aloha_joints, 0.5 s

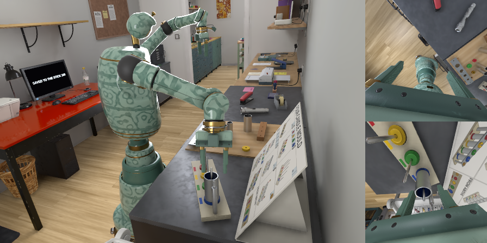R joints 48 113 -68 88 112 -80 -60, 215 -740 127, -15 -30 -94, 91 -41 -1, 56. L joints 135 24 -102 86 164 -120 101, 473 111 369, 0 0 -100, 0 -100 0, 110. Torso joints 314. Base. Camera -3 -1360 569, 19 90 -38, 97 -24 -8
[2.356, 0.425, -1.775, 1.498, 2.857, -2.088, 1.759, 1.00, 0.829, 1.968, -1.191, 1.537, 1.950, -1.389, -1.052, 0.51, 0.314, 0.000, 0.000, 0.000]

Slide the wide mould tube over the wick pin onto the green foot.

[2.355, 0.425, -1.775, 1.497, 2.857, -2.088, 1.758, 1.00, 0.728, 1.725, -0.808, 1.539, 1.963, -1.763, -0.707, 0.51, 0.314, 0.000, 0.000, 0.000]
